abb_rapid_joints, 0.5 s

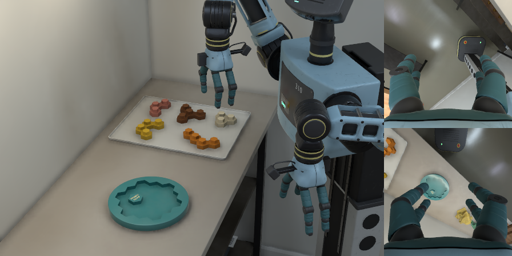R joints 157 18 -117 104 -28 82 150, 330 -23 393, 0 1 -100, -8 100 1, 71, tips 19 -43 131, 19 45 131, -19 45 131, -19 -45 131. L joints 48 123 -28 128 -58 95 -72, 280 403 318, 0 0 -100, 0 -100 0, 112, tips 19 66 131, 19 -66 131, -19 -66 131, -19 66 131. Torso joints 780. Base. Camera 819 1384 1174, -24 -82 -51, -96 29 -1
T_ROB_R: MoveAbsJ [157.4,17.7,-117.3,103.7,-28.3,81.6,149.9], vmax, fine, tool0;
T_ROB_R: g_MoveTo 71.3;
T_ROB_R: Set_thumb [18.6,-42.7,131.2];
T_ROB_R: Set_index [18.6,44.8,131.4];
T_ROB_R: Set_middle [-18.6,44.8,131.4];
T_ROB_R: Set_ring [-18.6,-44.8,131.4];
T_ROB_L: MoveAbsJ [48.0,122.9,-28.1,127.9,-57.9,94.8,-71.6], vmax, fine, tool0;
T_ROB_L: g_MoveTo 111.7;
T_ROB_L: Set_thumb [18.6,66.1,131.0];
T_ROB_L: Set_index [18.6,-66.2,131.0];
T_ROB_L: Set_middle [-18.6,-66.1,131.0];
T_ROB_L: Set_ring [-18.6,66.1,131.0];
Set_torso [780.1];
Set_base [0.0,0.0,0.0];

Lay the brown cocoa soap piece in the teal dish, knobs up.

T_ROB_R: MoveAbsJ [153.6,49.0,-117.9,126.6,-45.1,87.9,145.2], vmax, fine, tool0;
T_ROB_R: g_MoveTo 33.3;
T_ROB_R: Set_thumb [18.6,-26.4,131.3];
T_ROB_R: Set_index [18.6,23.1,131.4];
T_ROB_R: Set_middle [-18.6,23.2,131.4];
T_ROB_R: Set_ring [-18.6,-23.1,131.4];
T_ROB_L: MoveAbsJ [48.0,123.0,-28.4,128.0,-58.1,94.7,-71.7], vmax, fine, tool0;
Set_base [0.1,0.1,0.0];
